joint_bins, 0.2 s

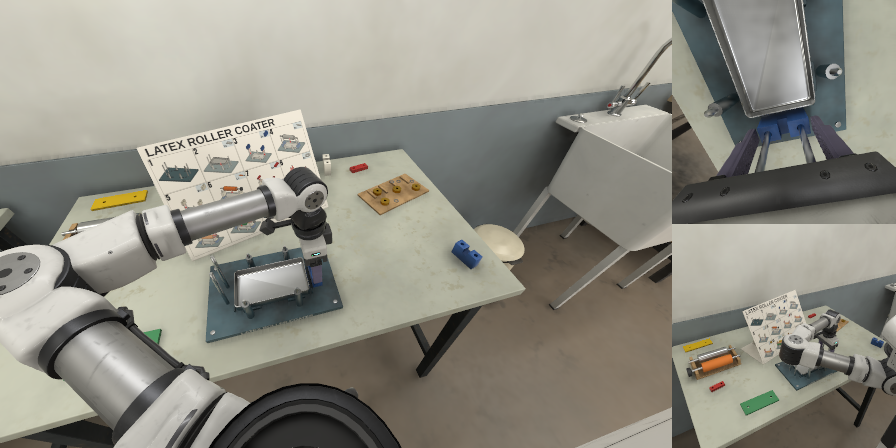R joints -52 97 91 125 85 84 18, 632 -71 59, 0 -1 -100, 100 1 0, 73. Torso joints 606. Base. Head -15 45. Camera 248 -22 580, 68 -19 -71, -27 -96 0

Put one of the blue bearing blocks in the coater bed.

128 128 128 128 128 128 128 191 128 128 128 128 128 128
